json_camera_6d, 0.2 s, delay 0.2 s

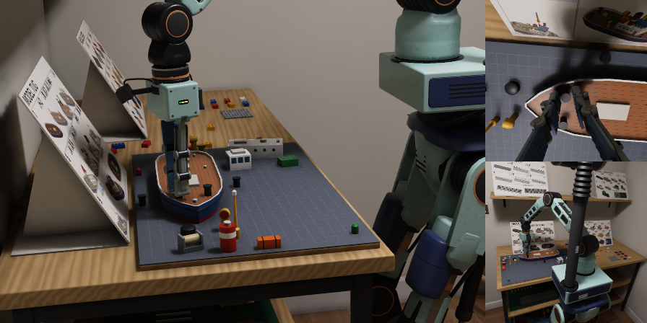R -115 36 1431, 4 96 28, -47 -23 85, 22. Base. Camera 1321, -4 -96 -28
{"arm": {"position": [-0.115, 0.036, 1.431], "rotation": [-0.881, 0.167, -0.443, -0.472, -0.229, 0.851], "gripper": 0.022}, "base": [0.000, 0.000, 0.000]}

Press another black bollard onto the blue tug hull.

{"arm": {"position": [-0.123, 0.013, 1.430], "rotation": [-0.881, 0.168, -0.443, -0.472, -0.229, 0.851], "gripper": 0.022}, "base": [0.000, 0.000, 0.000]}
